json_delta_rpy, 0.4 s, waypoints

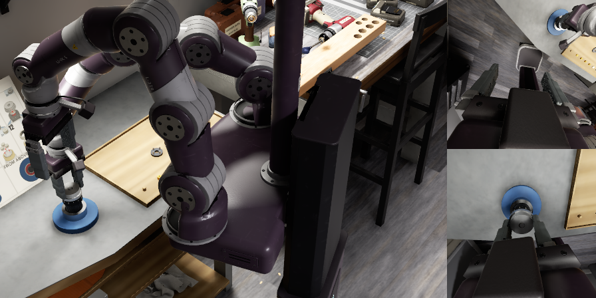R 499 2 111, -1 0 -100, -33 -94 0, 47. L 371 185 399, 0 0 -100, 0 -100 0, 94. Base. Camera -344 1052 1309, 28 -71 -64, -93 -36 -1

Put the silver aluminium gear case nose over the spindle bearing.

{"right": {"position": {"x": -0.1, "y": 0.0, "z": -4.8}, "rotation": {"roll": 0.1, "pitch": -0.1, "yaw": 0.0}, "grip": 0.40}, "left": {"position": {"x": -0.1, "y": 0.1, "z": 0.0}}, "base": {"forward": 0.0, "left": 0.1, "turn_left": 0.0}}
